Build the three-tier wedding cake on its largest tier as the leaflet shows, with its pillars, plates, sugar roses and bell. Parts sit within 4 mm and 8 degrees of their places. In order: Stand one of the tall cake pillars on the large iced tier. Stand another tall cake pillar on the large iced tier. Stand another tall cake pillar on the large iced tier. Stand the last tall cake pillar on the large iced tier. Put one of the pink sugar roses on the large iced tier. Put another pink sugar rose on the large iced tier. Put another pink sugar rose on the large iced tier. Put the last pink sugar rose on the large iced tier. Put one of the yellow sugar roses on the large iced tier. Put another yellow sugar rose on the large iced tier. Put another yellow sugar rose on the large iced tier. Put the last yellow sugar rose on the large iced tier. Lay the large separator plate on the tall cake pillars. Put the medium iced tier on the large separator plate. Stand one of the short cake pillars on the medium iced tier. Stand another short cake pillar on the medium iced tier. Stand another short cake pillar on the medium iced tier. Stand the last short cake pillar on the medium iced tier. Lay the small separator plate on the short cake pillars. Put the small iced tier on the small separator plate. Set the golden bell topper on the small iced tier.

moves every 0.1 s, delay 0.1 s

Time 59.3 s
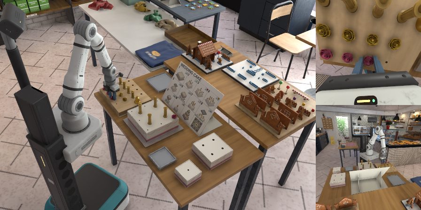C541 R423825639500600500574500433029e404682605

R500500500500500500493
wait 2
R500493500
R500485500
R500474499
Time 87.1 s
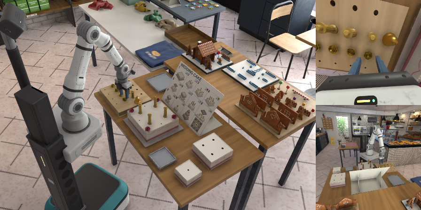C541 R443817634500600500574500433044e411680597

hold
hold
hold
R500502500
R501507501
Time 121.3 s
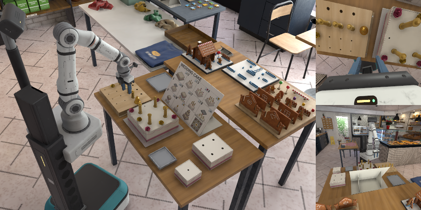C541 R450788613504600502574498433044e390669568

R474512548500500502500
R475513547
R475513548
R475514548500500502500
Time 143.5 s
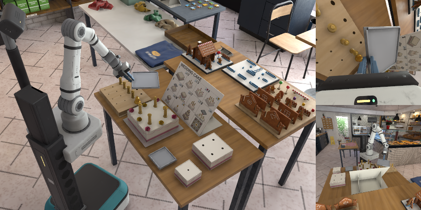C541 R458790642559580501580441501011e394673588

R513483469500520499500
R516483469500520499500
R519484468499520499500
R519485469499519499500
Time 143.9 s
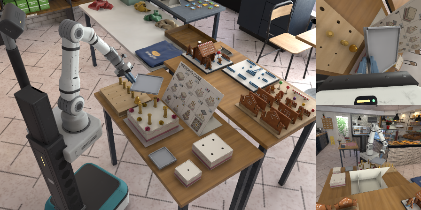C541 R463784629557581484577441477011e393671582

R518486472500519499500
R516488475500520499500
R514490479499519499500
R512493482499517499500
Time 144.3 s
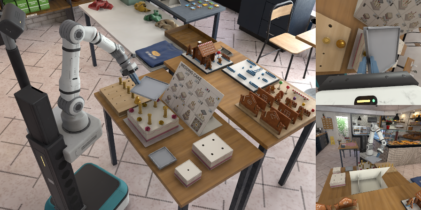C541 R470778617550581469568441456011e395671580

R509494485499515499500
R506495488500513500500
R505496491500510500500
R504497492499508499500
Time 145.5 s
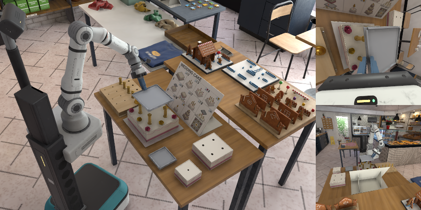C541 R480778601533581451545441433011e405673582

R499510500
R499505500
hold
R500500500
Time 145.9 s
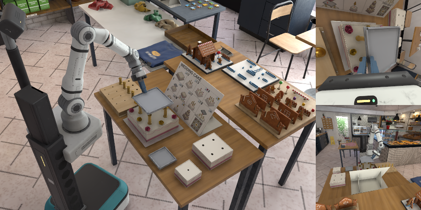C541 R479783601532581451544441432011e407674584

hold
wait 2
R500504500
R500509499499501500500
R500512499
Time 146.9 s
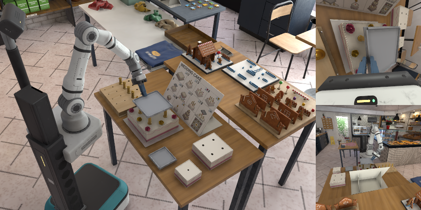C541 R480789601532581450543441432011e410676587

hold
hold
hold
R500500500501500501513
hold
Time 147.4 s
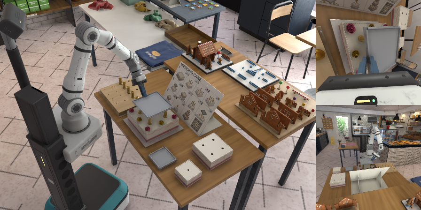C541 R480790601532580450543440432011e411677588

R500500500500500500500
hold
hold
hold
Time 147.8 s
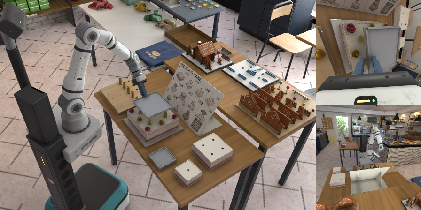C541 R480790601532581450543441432024e411677587

R499498500
R498495503
R497488505
R496481506
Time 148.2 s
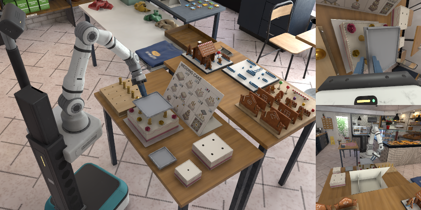C541 R479789602532581450543441432024e410677587

R497480505
R498484503
R500490501
hold
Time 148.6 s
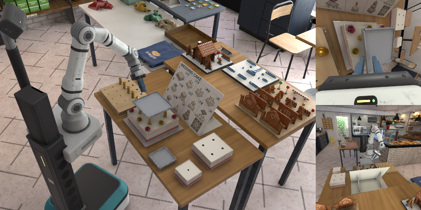C541 R478782603532581450543441432024e407675585

hold
hold
B500500502
B500500508
B500500517
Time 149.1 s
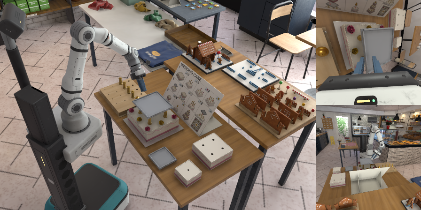C541 R478781603532581450543441432024e406674584

B500500529
B500500541
B500501553
R499500501 B501501564
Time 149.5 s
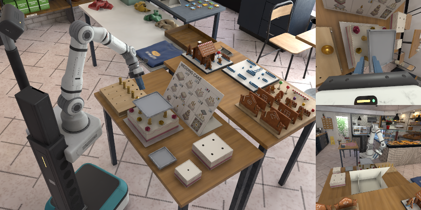C541 R475781609535581452547441435024e405674586

R499500501 B501501573
B500502582
B500503592
R499500500 B501504600
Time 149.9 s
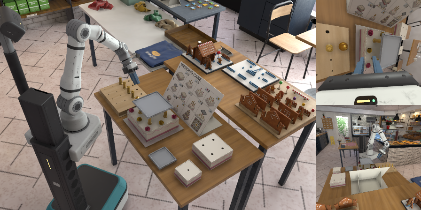C541 R465781623541581458556441442024e400674590

B501505609
B500504615
B501506617
B501509618
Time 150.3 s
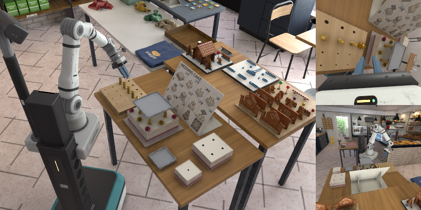C541 R448781642550581468568441456024e391674595

R498500502 B500509620
B500510621
B501514614
B501515608
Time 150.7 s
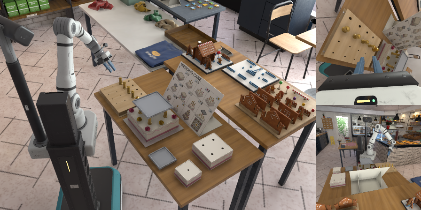C541 R421781659556581482577441475024e380674598

B497511604
B501516597
B501519584
R498501502 B497515576
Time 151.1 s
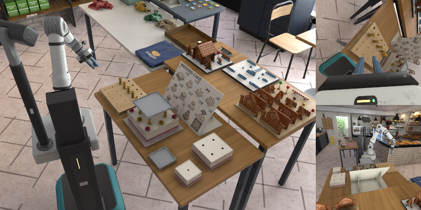C541 R392781669559580496580441495024e367674600

B497518571
B499522555
B496519549
R506499498 B497521546
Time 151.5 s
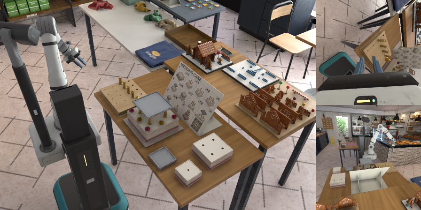C541 R373781672559580506580441509024e359674599

B497524534
B497523528
R503500500 B497523521
B495524513
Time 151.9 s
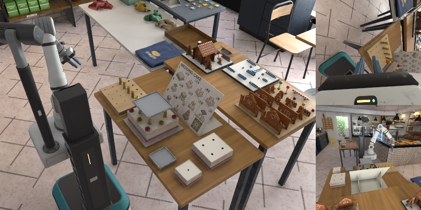C541 R366781672558581510579441514024e356674598

B489524508
B482524509
B474523514
B467522517
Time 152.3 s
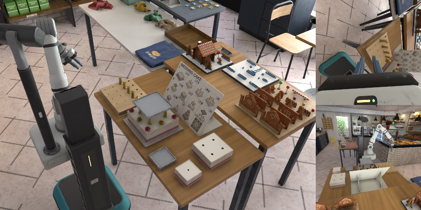C541 R370781667558581509580441513024e358674595

B461521519
B455520520
B449519520
B444518521
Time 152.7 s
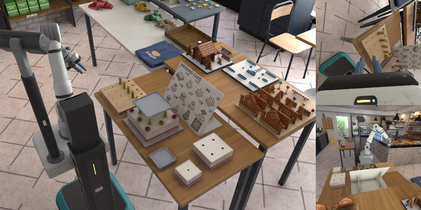C541 R380781653558581509580441513024e367674581

B441517521
B440516522
B439515522
B439514523
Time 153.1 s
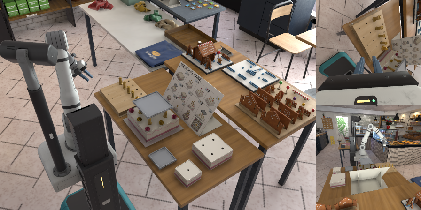C541 R393781632558581509580441513024e380674561

B441513523
B444512523
R500500501 B448512524
B454511524
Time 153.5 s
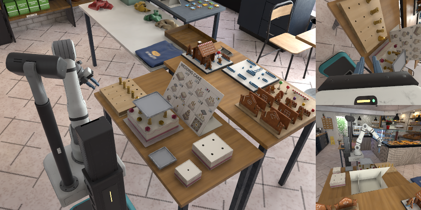C541 R406781612558581510580441513024e394674541

B460510524
B466510525
B473509525
B482509525
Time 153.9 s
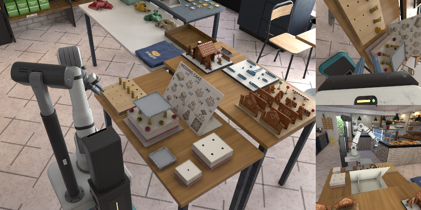C541 R415781598558581510580441513024e403674526

B491509525
hold
hold
R501500501
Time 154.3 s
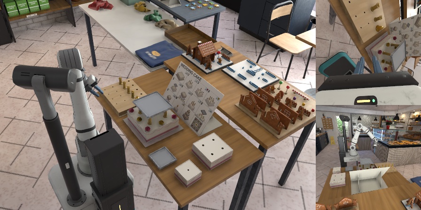C541 R413781595558581511579441515024e404674521

R501500500
hold
hold
R501499499 B500500500
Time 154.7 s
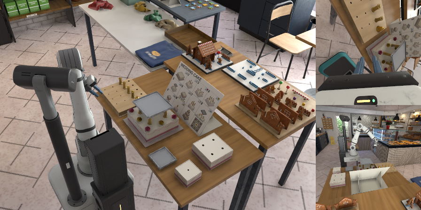C541 R413781595558581512579441516024e404674521

R505498498
R511497496
R524496492
R537496489500500500540
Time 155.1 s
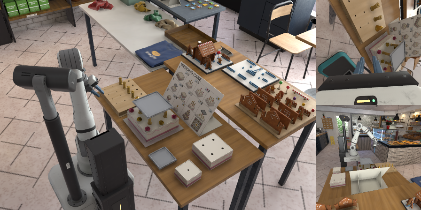C541 R416780594558581512579441516024e405674520

R547496485500500500540
R551496483500499501540
R551496483499498503540
R551496483497496506540
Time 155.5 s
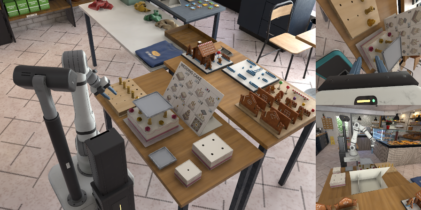C541 R435779588557582512580442517045e412671512

R551497483496495507500
R551497482497495508500
R551497482497496507500
R552497483497496506500
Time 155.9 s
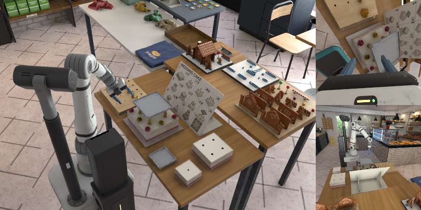C541 R457778580546588512584452525080e418669502

R552498484497496505500
R552497483498496505500
R552497482498497505500
R553497483498497504500
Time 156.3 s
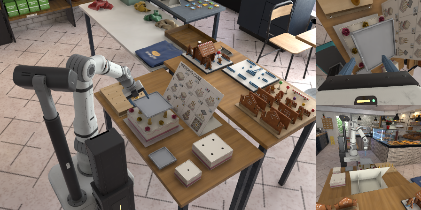C541 R478777573537592511587461531081e422669499

R553498483497497504500
R553498483497497504500
R553499483497497504500
R552500483497497505500
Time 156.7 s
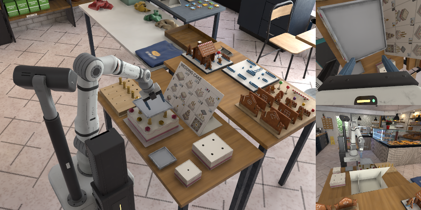C541 R500776565530595510588468536081e428670502

R552501482497497506500
R552503482497496506500
R552505483497495507500
R551508483496495507500
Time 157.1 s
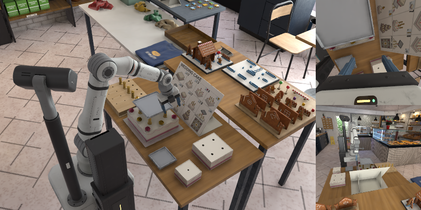C541 R521777558521598507588478543081e441673506

R550511482496496507500
R549514482496496507500
R549518484498497505500
R547523485498497503500
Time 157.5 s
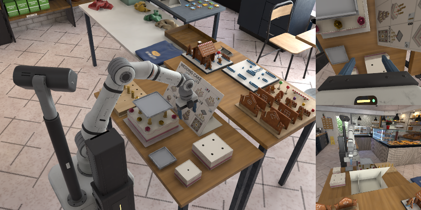C541 R542782551509600504586490549081e460681511

R542530485498498503500
R536537487498498504500
R527544491498498504500
R518546494498497503500
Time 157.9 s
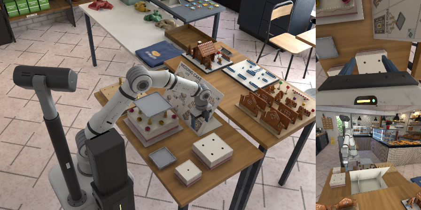C541 R559796545503600502585497552081e478693513

R509540497499498502500
R503531499500499501500
R499518500
R499507500
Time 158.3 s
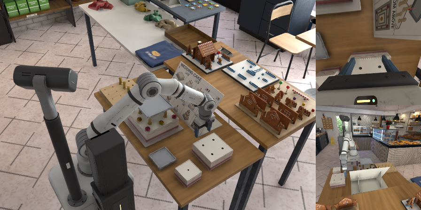C541 R563811543500600500584500555081e488703515

R500501500
R500501500
hold
hold
